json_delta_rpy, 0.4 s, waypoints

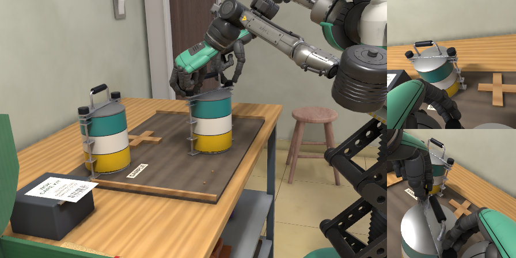R 480 -27 1012, 3 33 -94, 99 -13 -1, 14, tips 14 34 124, 24 60 124, 5 66 125, -10 43 56, -22 41 51. L 596 54 1007, 3 -32 -95, -99 -15 2, 16, tips 15 -31 124, 24 -61 125, 7 -64 126, -10 -40 63, -21 -39 57. Base. Camera 649 1037 1241, -6 -94 -33, -100 8 -5

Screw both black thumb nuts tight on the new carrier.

{"right": {"position": {"x": 1.3, "y": -0.6, "z": -1.3}, "rotation": {"roll": -0.1, "pitch": 0.0, "yaw": 0.0}, "grip": 0.00, "thumb": {"thumb_x": 2.0, "thumb_y": 18.7, "thumb_z": -6.9}, "index": {"index_x": -1.8, "index_y": -8.1, "index_z": -2.4}, "middle": {"middle_x": 0.2, "middle_y": -9.9, "middle_z": -4.0}, "ring": {"ring_x": -0.2, "ring_y": 0.3, "ring_z": -0.2}, "little": {"little_x": 0.4, "little_y": 0.0, "little_z": 0.0}}, "left": {"position": {"x": 2.1, "y": 1.8, "z": 0.0}, "rotation": {"roll": 0.1, "pitch": -0.3, "yaw": -19.5}, "grip": 0.02, "thumb": {"thumb_x": 0.7, "thumb_y": -17.9, "thumb_z": -5.9}, "index": {"index_x": -1.1, "index_y": 6.1, "index_z": -2.0}, "middle": {"middle_x": -1.2, "middle_y": 11.9, "middle_z": -3.8}, "ring": {"ring_x": 0.1, "ring_y": 0.1, "ring_z": -4.5}, "little": {"little_x": 1.0, "little_y": -1.0, "little_z": -3.0}}, "base": {"forward": 0.5, "left": 0.0, "turn_left": 0.0}}
